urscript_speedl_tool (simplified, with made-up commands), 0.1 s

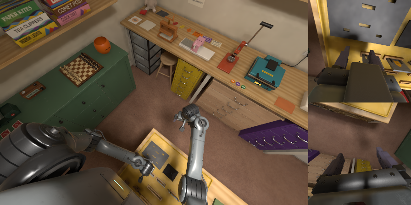R 194 780 204, 0 100 0, -97 0 25, 94. L -45 986 -79, 0 100 1, 78 0 -63, 58. Base. Head 39 66. Camera 1054, 0 91 41, 100 0 0

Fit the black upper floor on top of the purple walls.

right: speedl(in_tool([0.044, 0.024, 0.044, 0.01, 0.00, -0.71]), a=5)
right: rq_move(0)
left: speedl(in_tool([-0.001, 0.002, 0.015, 0.00, 0.00, 0.00]), a=5)
left: rq_move(1)
set_base([0.000, 0.000, 0.00])
set_head([0.00, 0.00])
